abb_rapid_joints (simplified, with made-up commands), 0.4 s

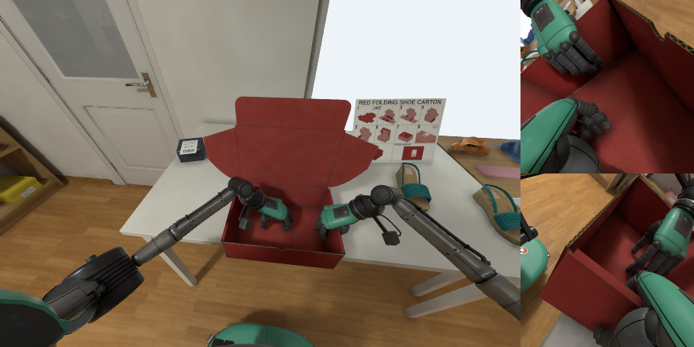R joints 28 44 -37 97 79 -75 -65, 416 -169 814, 1 -5 -100, -3 100 -5, 4, tips 16 34 123, 21 53 125, 4 53 124, -12 54 121, -28 53 109. L joints 33 23 -45 90 61 -68 -46, 437 5 798, 2 0 -100, -11 99 0, 56, tips 15 -12 125, 21 -83 125, 4 -82 125, -13 -83 121, -28 -85 109. Torso joints 297. Base. Head 7 39. Camera 112 12 1358, 72 10 -68, 12 -99 -1
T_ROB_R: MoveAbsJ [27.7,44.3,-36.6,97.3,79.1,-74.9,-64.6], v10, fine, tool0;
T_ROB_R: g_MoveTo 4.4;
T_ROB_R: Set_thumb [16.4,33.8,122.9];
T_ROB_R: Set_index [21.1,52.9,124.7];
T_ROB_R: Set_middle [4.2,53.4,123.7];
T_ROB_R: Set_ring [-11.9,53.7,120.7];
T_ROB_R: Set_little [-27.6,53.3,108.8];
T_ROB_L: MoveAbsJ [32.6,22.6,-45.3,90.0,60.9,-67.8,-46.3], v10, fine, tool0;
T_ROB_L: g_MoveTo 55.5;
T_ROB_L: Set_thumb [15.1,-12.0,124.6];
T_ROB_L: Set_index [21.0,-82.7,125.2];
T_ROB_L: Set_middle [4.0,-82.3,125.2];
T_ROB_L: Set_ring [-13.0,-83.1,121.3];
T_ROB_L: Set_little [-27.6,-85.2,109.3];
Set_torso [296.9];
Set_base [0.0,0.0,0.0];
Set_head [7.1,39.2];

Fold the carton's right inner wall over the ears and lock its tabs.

T_ROB_R: MoveAbsJ [27.3,43.0,-37.3,93.7,79.0,-74.1,-66.5], v40, fine, tool0;
T_ROB_R: g_MoveTo 0.0;
T_ROB_R: Set_thumb [16.3,44.0,120.1];
T_ROB_R: Set_index [20.4,47.4,122.6];
T_ROB_R: Set_middle [4.1,52.4,123.7];
T_ROB_R: Set_ring [-12.9,53.8,120.7];
T_ROB_R: Set_little [-26.7,52.6,108.8];
T_ROB_L: MoveAbsJ [31.8,22.4,-45.1,87.9,62.1,-66.4,-48.5], v30, fine, tool0;
T_ROB_L: g_MoveTo 57.4;
T_ROB_L: Set_thumb [20.2,-10.1,125.5];
T_ROB_L: Set_index [20.6,-82.7,125.0];
T_ROB_L: Set_middle [3.9,-82.4,125.2];
T_ROB_L: Set_little [-27.5,-85.2,109.3];
Set_torso [295.6];
Set_base [0.0,0.1,0.0];
